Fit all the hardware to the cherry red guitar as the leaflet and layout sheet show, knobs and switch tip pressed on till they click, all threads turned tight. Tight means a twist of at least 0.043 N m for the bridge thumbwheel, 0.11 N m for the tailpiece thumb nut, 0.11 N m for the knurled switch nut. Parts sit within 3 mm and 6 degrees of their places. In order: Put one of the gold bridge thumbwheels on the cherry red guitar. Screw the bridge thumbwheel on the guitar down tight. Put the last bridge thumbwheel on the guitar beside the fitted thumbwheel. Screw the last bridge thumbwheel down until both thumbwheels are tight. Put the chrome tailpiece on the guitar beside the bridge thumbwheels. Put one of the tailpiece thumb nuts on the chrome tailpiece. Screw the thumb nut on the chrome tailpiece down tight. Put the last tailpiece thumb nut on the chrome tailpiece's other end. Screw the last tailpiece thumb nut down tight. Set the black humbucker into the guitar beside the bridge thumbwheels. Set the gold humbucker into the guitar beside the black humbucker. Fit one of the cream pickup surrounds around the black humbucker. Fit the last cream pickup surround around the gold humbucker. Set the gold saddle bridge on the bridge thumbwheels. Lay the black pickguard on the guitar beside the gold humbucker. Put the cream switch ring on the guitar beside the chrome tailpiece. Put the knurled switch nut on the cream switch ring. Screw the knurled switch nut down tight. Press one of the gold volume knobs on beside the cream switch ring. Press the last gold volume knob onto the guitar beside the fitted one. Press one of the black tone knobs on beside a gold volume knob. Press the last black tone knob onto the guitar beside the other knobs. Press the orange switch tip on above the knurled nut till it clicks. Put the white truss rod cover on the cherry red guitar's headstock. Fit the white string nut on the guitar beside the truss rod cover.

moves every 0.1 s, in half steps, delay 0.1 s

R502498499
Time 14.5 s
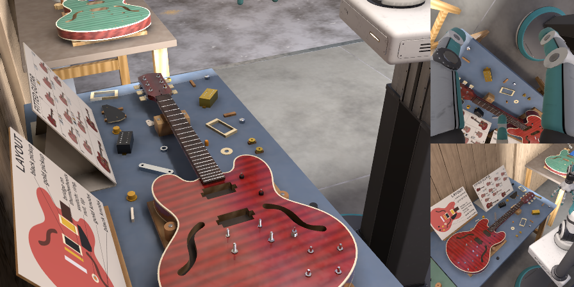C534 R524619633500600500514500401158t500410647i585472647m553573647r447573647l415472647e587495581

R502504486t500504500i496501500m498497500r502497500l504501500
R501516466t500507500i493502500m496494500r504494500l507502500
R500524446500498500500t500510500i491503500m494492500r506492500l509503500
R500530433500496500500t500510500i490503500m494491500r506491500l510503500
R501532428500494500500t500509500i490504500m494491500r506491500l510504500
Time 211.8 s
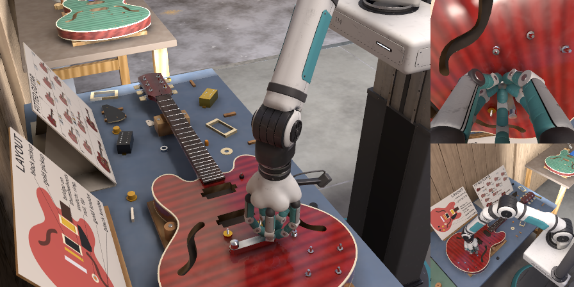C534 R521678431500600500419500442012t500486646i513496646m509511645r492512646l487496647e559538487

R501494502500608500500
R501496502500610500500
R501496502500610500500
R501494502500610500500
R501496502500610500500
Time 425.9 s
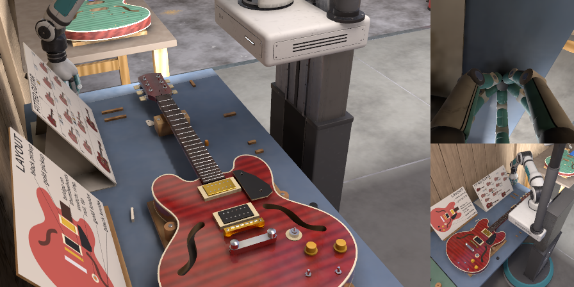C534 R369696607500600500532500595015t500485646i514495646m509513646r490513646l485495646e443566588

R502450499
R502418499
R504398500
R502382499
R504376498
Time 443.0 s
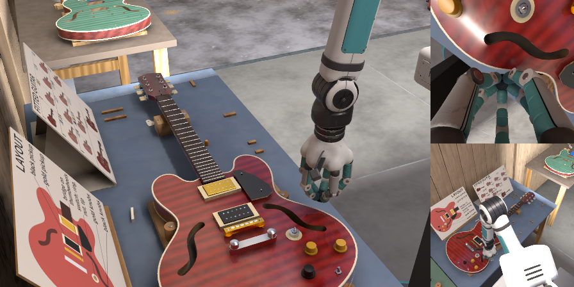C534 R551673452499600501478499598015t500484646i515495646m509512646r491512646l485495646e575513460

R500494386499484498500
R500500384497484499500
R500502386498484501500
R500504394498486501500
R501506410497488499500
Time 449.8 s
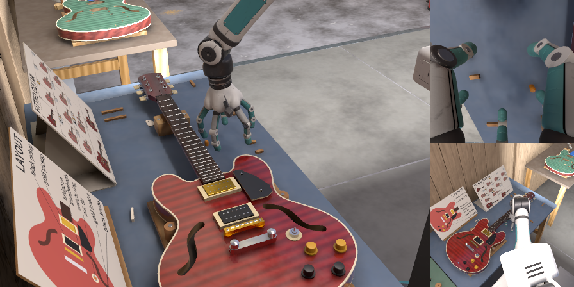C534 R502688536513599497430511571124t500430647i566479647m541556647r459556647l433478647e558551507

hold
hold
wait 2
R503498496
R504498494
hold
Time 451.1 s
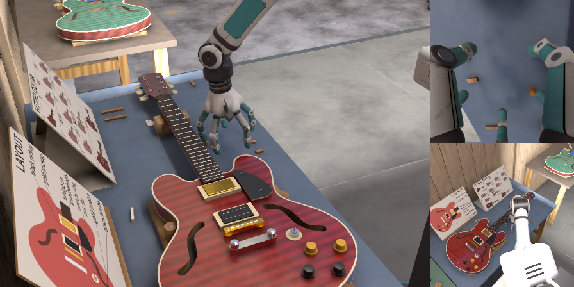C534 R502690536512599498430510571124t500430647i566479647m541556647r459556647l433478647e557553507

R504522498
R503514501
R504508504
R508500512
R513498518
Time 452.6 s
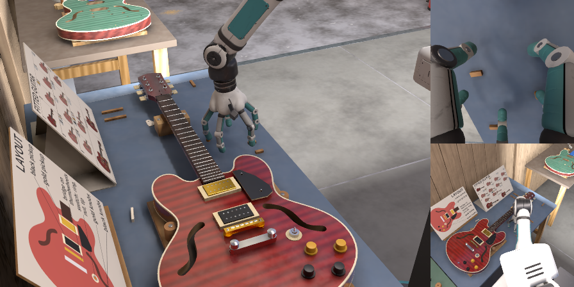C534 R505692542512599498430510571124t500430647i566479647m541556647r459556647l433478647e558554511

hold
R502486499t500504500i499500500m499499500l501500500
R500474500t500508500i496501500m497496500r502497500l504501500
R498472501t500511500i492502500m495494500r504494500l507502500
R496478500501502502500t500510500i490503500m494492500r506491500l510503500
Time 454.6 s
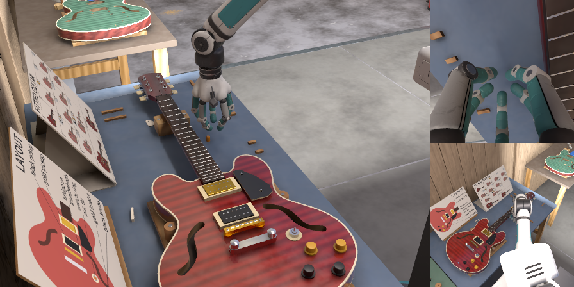C534 R491684547502600500437502578029t500476647i520494647m513517647r487518647l479493647e558555511

R485504505500502504500t500501500i499500500m499499500r501499500l501501500
R487510505t500503501i500500501m500500501r500499501l501501501
R490512503t500509497i491503495m494493495r506492495l509503495
R496508500t500499500i502499501m501501501r499501501l499500501
Rt500500499i501500500m500501500r500501500l499500500
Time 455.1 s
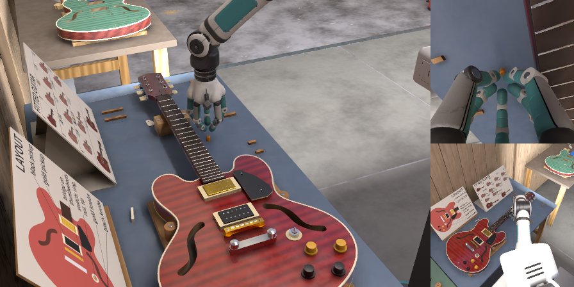C534 R487687548500600499438500578014t500484645i513496644m508511644r492511644l487496644e557560511

R502496499t500497502i506498503m504505503r496505503l494498503
Rm502503502l497499502
hold
hold
R504500498
R504504500
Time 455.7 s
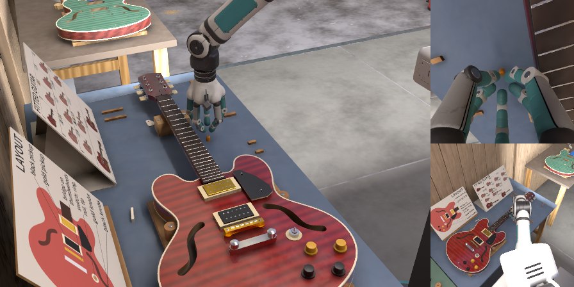C534 R487687548500600500438500578022t500481646i517494646m511516647r489515646l482494647e557560511

R504508500
R502510499
R502510499502500499500
R502510499
R504510498
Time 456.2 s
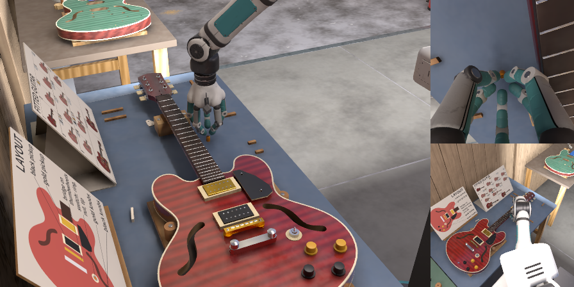C534 R487690548500600500438500578022t500481646i517494646m511516647r489515646l482494647e557562511

R504508498
R502508499
R502508499
R502510499
R504510498
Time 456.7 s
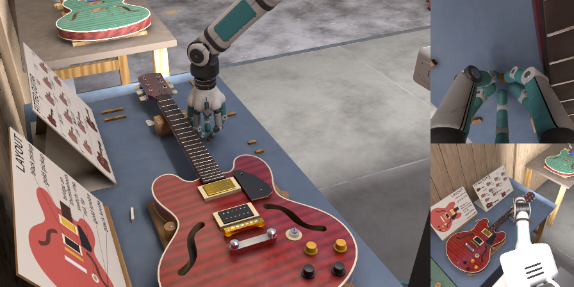C534 R487693548500600500438500578022t500481646i517494646m511516647r489515646l482494647e556565511

R504510498
R502508499
R502508499
R502508499
R502506499
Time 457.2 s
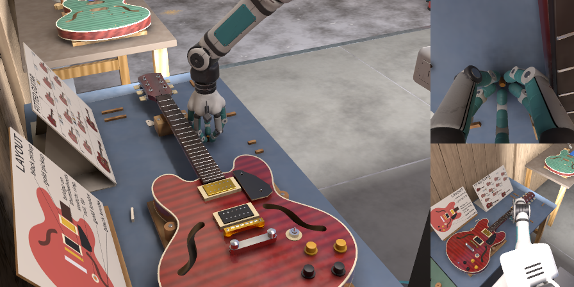C534 R487696548500600500438500578022t500481646i517494646m511516647r489515646l482494647e556568512

hold
R504498498
hold
hold
Rt500503500i498501500m498497500r502498500l504501500
Rt500504500i496501500m497496500r503497500l505501500
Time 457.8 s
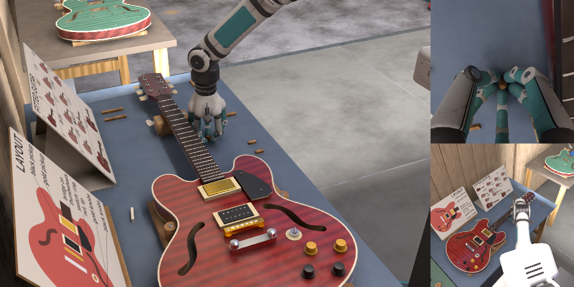C534 R487697548500600500438500578022t500481646i517494646m511516647r489515646l482494647e556568512

R502498499t500504500m497496500r503496500l505502500
Rt500504500i496501500m497495499r503496500l506502499
Rt500504500i496501500m497495500r503496500l505502500
Rt500504500i496501500m497495500r503496500l505502500
Ri498501500m500500499r503495500l500500499
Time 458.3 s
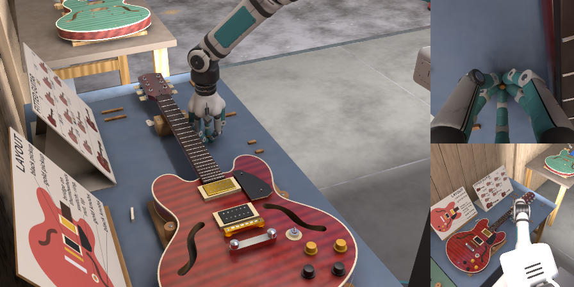C534 R487697548500600500438500578011t500487646i513496647m508511647r492511647l488496647e556569512

Rt500501499m498498498r501498499l503501498
Rt500505497i493503496m494493495r505494495l509503495
Rt500509495i487504492m491487492r508489491l514505492
Rt500511494i484505490m489485490r510487490l517505490
Rt500511494m490486490r509488491
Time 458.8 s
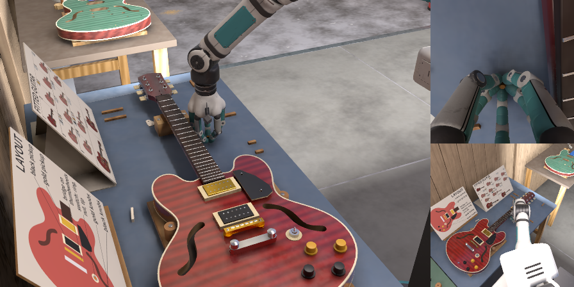C534 R487697548500600500438500578007t500488646i512496647m507509647r494509646l490497647e556569512

hold
hold
R502494499
R502492499
R502488499
R504488498
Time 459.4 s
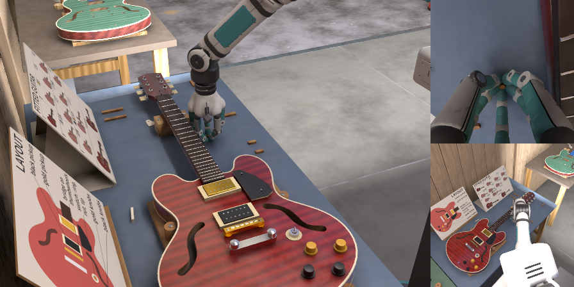C534 R487697548500600500438500578006t500488646i512496646m507509647r494508646l490497647e556568512

R502486499
R502482499
R504472498r509490492l515503491
R504458496
R509436482500506500500
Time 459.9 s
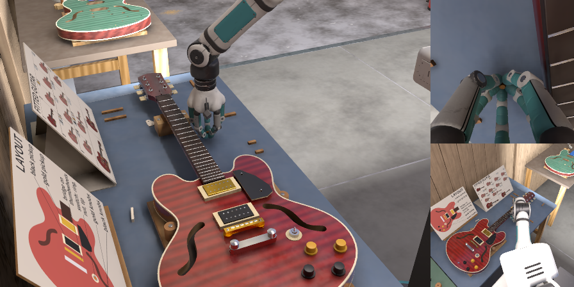C534 R487693548500600500438500578006t500488646i512496646m507509647r494508646l490497647e556564511

R517422462500512500500
R527424433500522500500
R537440410500530500500
R544458392500536500500i484504490
R546472387498540501500
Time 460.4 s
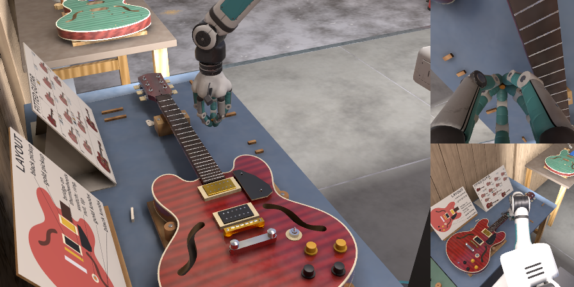C534 R492676535500600501450499587006t500488646i512496646m507509647r494508646l490497647e560543504

R546482387497540499500
R546488387499540498500
R547492384499542498500
R547496384498542501500
R547498384498540501500
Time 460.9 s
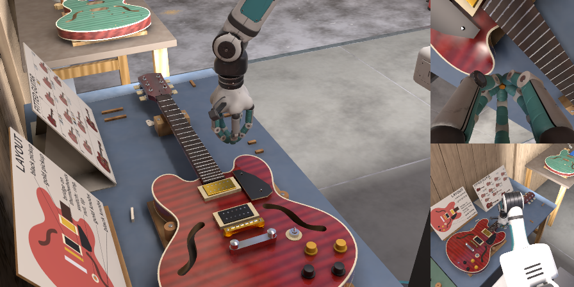C534 R504671505500600501485499599006t500488646i512496646m507509647r494508646l490497647e564527489

R547498384500540500500
R546498387499542498500
R546500387497542499500
R546500387498542501500m491487491r510491492l516502491
R545500385498540501500
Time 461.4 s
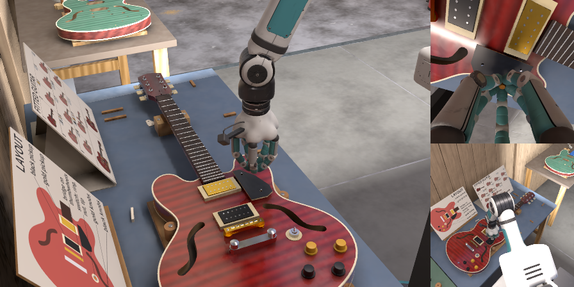C534 R517671475500600501523499597006t500488646i512496646m507509647r494508646l490497647e567520473

R548500386500538500500
R547502389499538498500
R543504395497532499500
R538506407498522501500
R528508432498512501500
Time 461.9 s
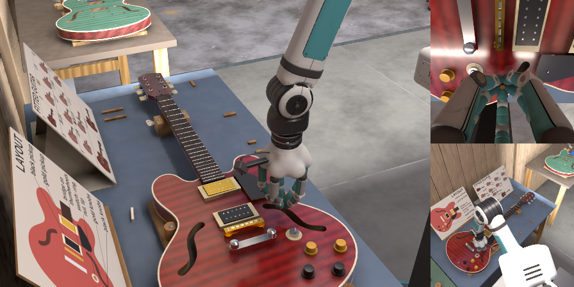C534 R529672445500600501554499584006t500488646i512496646m507509647r494508646l490497647e571517455

R519512457497506499500
R509508482
Rt501511493r509491492
hold
hold
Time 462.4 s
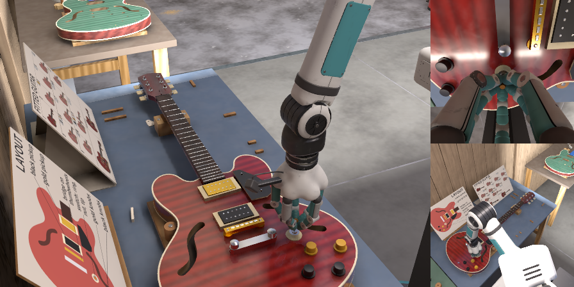C534 R534674434500600500559500581006t500488646i512496646m507509647r494508646l490497647e572518448

hold
hold
R500500504
hold
R500500504
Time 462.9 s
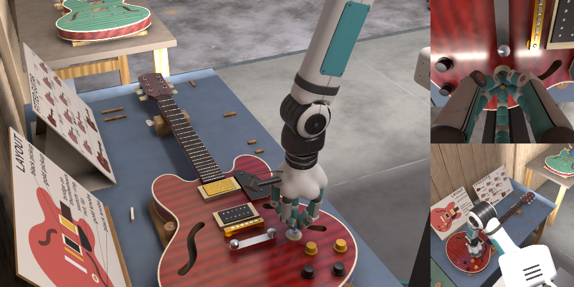C534 R534675434500600500559500581006t500488646i512496646m507509647r494508646l490497647e572518448

hold
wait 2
Rt501511494m491486490r508491493l515502491
R503504501
R503508501
R503510501
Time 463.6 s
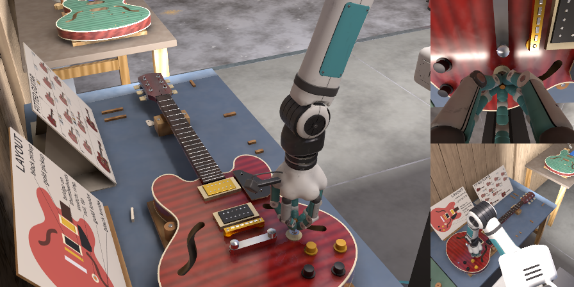C534 R534675434500600500559500581006t500488646i512496646m507509647r494508646l490497647e572519448

R501508502501502502500
R501508502
R501510502500500500500
R501512502
R501514502
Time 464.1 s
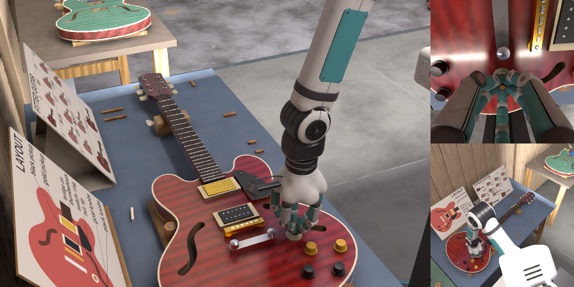C534 R534678434500600500560500580006t500488646i511496646m507508647r494508646l490497647e571521447

R501514502
R501516502
R501516502
R501518502t500510494i486505491m490487490r509488491l516505490
R501522502
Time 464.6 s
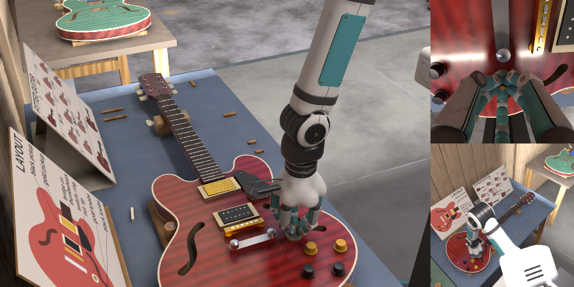C534 R534679434500600500560500580006t500489646i511496646m507508647r494508646l490497646e569522447

R501500502
hold
hold
hold
R501500502
hold
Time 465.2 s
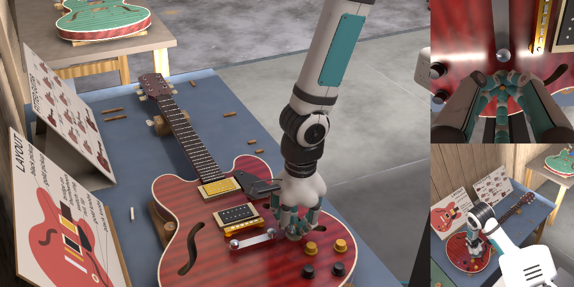C534 R533679434500600500560500580006t500489646i511497646m507509646r494508646l490498646e569522447

Rt500506497i490503495m493491494r506492495l511502494
Rt500501499i498501499m498498499r502498499l503501499
R501498502t500499500i501500500m500501500r500501500l499500500
R501498502
R501494502t500499499m501500499r499500499l499500499
R502482504i501500499m501500499r499500499
R504468503t500496499i503499499m502502499r498502499l497499499
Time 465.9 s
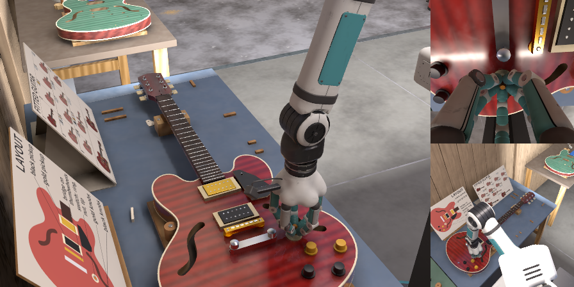C534 R533678434500600500560500580011t500487646i513496646m508511647r492510647l488497647e570522447

R501452502t500494501i506498500m504505500r496505500l494497500
R501446502t500495501i505498501m503505500r497505500
R501452502i503499501
R501466502
R501482502
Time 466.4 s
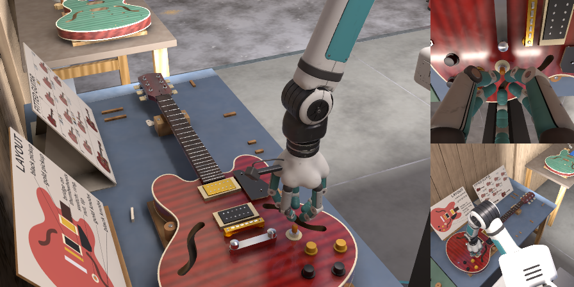C534 R534667434499600500560500580022t500481646i518495646m511515646r489515646l482495647e577514450

hold
hold
hold
B501497500
B504490500
B509480500
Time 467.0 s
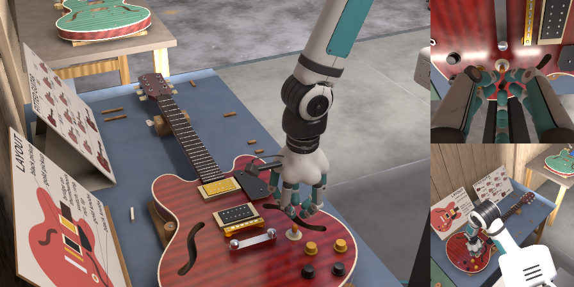C534 R533665435500600501560500580022t500481646i518495646m511516646r489515646l482494647e578512450

B513470500
B517461500
B520454501
B523448501
B525443500
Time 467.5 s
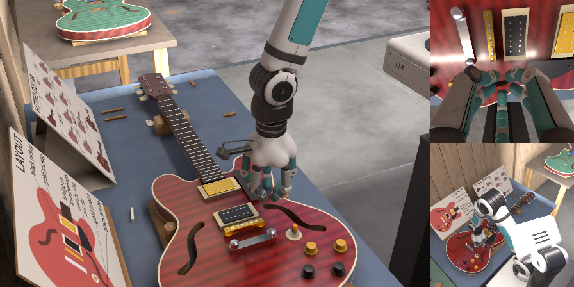C534 R518666450500600500560500580022t500481646i518495646m511516646r489515646l482494647e565512464

B526439500
B527437500
B527437501
B527438501
B526440500
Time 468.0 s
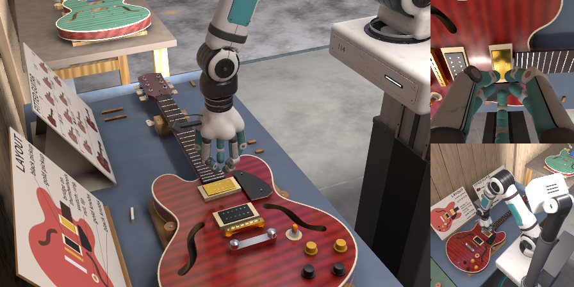C534 R493666475500600500559500580022t500481646i518495646m511516646r489515646l482494647e540512488

B524444500
B521450500
B518457500
B515465500
B512473501
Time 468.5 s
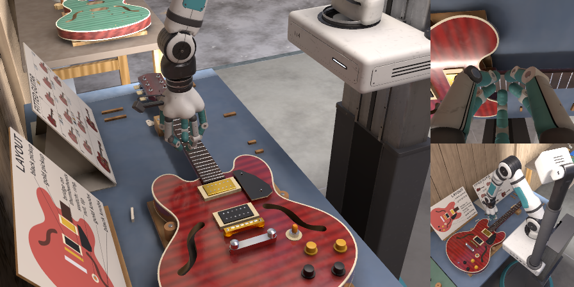C534 R473666496500600500559500580022t500481646i518495646m511516646r489515646l482494647e519512511

B508483501
B503492500
hold
hold
hold
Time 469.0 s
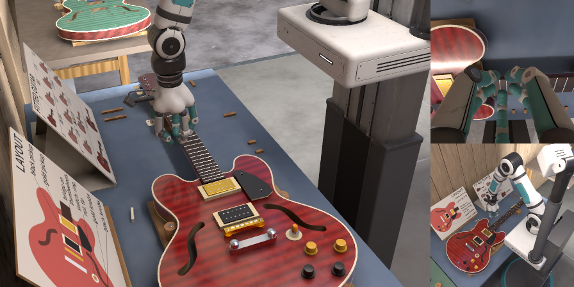C534 R469665501500600500559500580022t500481646i518495646m511516646r489515646l482494647e513512517

hold
hold
hold
hold
R493498517t500498500i502499500m501501500r499502500l498499500
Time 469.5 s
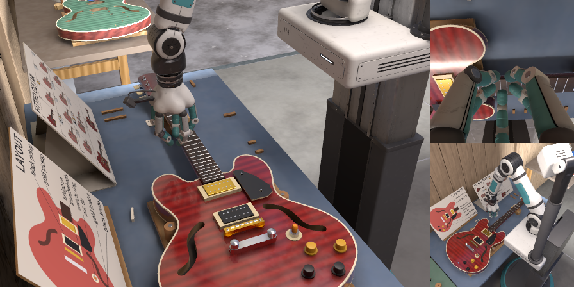C534 R468666501500600500559500580022t500481646i518495646m511516646r489515646l482494647e513512517

R481500534t500494500i505498500m503504500r497504500l495498500
R467500555496504502500t500491500i508497500m505507500r495507500l492497500
R456500572494508501500t500489500i510496500m506509500r493509501l490497500
R447502590490512503500t500489500i511496500m507510500r492510500l489496500
R442506599488514504500t500489500i511496500m507510500r493510500l489496500
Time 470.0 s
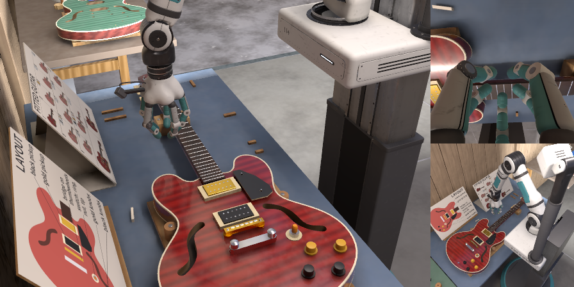C534 R460666513499600497562503578040t500471646i526491646m516522646r484523646l474492647e509514523

R441510601488516504500r495507500
R440516600487516502500
R441526597487514502500
R445538591487514502500l499500500
R456554572490514503500
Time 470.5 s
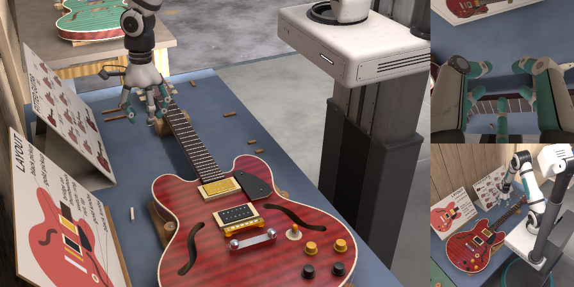C534 R443671538497599485572512568060t500462646i536488646m522531646r478531646l464488647e501521541

R472564550492512502500
R488558524494508501500
R497542508
R503522501501502502500
hold
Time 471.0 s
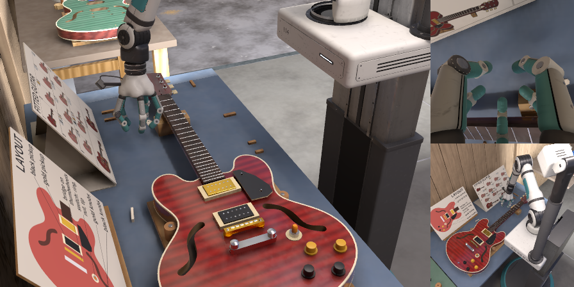C534 R437685547495598480577516561060t500462646i536488646m522531646r478531646l464488647e492536551

hold
hold
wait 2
R501498497
R503498496
hold
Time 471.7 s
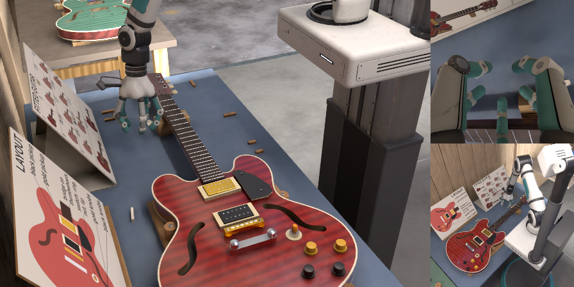C534 R437685547495598480578516561060t500462646i536488646m522531646r478531646l464488647e492536551

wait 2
Rt500499500i501500500m509512502l499500500
Rm510514502
Rm510514502
Rm510514500
Rm510514499
